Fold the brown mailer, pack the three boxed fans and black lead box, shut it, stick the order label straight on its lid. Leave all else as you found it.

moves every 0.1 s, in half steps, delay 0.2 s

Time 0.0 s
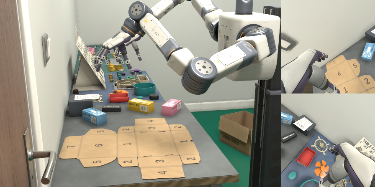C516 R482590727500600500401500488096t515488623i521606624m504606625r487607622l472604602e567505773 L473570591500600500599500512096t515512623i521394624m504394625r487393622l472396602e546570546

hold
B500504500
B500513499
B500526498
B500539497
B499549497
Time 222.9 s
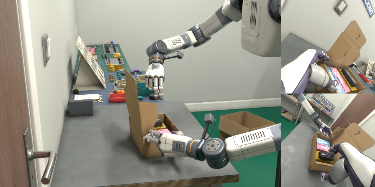C516 R515606618506595469480471406052t515514624i524581625m506580625r490540566l478540558e572558712 L517621547475518595596515522066t520492623i525411626m506411625r490460566l479461560e627590497

R434486554461528461500 Lt488513497
R415490530467522469500 Lt489514497i499502499
R388496501473516479500l500500501e442532438 Lt489513497
R369500476478512487500
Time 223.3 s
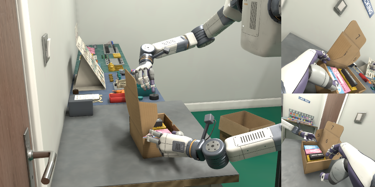C516 R500602629521577440451455425052t515514624i524581625m506580625r490540566l479540559e573562710 L517622547475518595596515522068t522494623i524412625m507410625r490460566l479461560e627590498

R359502462480510491500
R379504447484510492500 Lm495496501
R418506428488508494500 Lt488510498i499501501
R464510419 Li499500501
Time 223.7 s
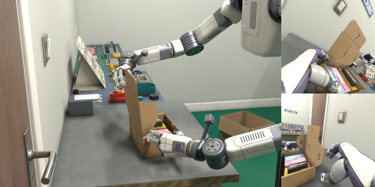C516 R477601622522567429444449434052t515514624i524581625m506580625r490540566l478540560e555567689 L517622547475518595596515522069t523495623i524413625m507410625r490460566l479461560e627590498

R504512424e499514478
R535512447e524518513 Lm495497500
R553510481e543518537 Li500499500
R558508500e551516545
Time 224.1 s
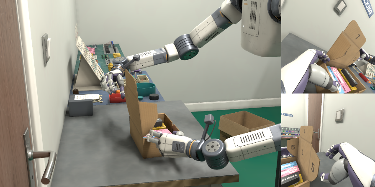C516 R476602607522566428442449436052t515514624i524581625m506580625r490540566l478540560e553570683 L517622547475518595596516522068t523495623i523413626m507410625r490460566l479461560e627590498

R560510500e549512541 Lm495498500
R556506486t502498500e541510531 Li501497500
R551498469e531508523
R543488455498500498500t503496501e520506515 Li501496500m494499501
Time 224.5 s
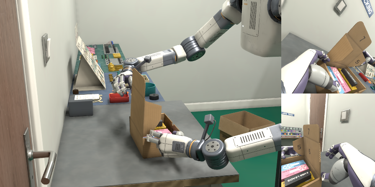C516 R490603605521566428442449436050t513515624i524581625m506580625r490540566l478540560e562572691 L517622547476518595596515522068t523495623i523414626m507410625r490460566l479461560e627590498

R535482449
R525484455t505500501 Li501496500
R513490474t504502500
Rt503510499i500496500m500497500r500500499l501500499 Lm494499500
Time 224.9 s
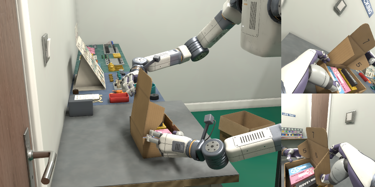C516 R496600598521565427442449437057t513509625i523581625m506580625r490540566l478540560e565573693 L517622547476518595596515522069t523495623i523413626m507410626r490460566l479461560e627590498

R498502496t502519498i500491500m500493499r500500497l501500497 Li501496499m494500500
Rt502526496i499487499m500489498
Rt501516498i500492500m500494499r500500497
Ri500491499m500494500r500500497l500500498
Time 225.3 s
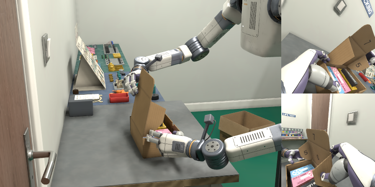C516 R497600597521565427442449437034t515525623i523576625m506572623r490540564l479540557e565573693 L517622547476518595596515521069t523495623i523411625m507410625r490460566l479461560e627590498

Rt500502500l500500498 Li502497500
R498504498t500501500m500498500r500500497l500501498 Lm494500500
R510512500t500499501i500494500m500501501r500500497l501501498
R524524505t500499500i500496500m500502501r500501498l500501498 Lm493501500
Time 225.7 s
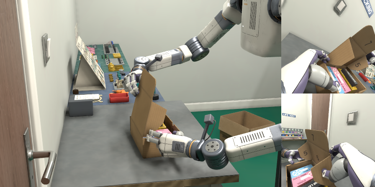C516 R497600597521565427442449437032t515525624i523574625m506568624r490540561l479540555e565573693 L517622547476518595596515522070t523495623i524411625m507410625r490460566l479461560e627590498

R530536509t500498500m500502501 L502518500
R528542509i500498499m500502500r500501501l500500501 L502510498
R524540509t501498500r500501502l500499502 L502500496
R518538508i500497500r500500503l500499503 L500490494t489509498i501496501m495502500
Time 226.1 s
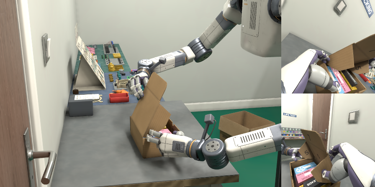C516 R503605598521565427442448437035t514523624i524575625m506571625r490541559l478541553e570575695 L517621547476519595596515522071t521497623i524412625m505410625r490460566l479461560e628590497

R514536512m500501501 L500480492
R514534514502500500500t501499501i500497500r500500502l501499502 L500474490m497502500
R514528512512496496500r500500502 L502474486t498500500i500502500m503500500
R518524508526492491500l501500502e473464523 L500476484498500500500t502492503i499503500m505500500
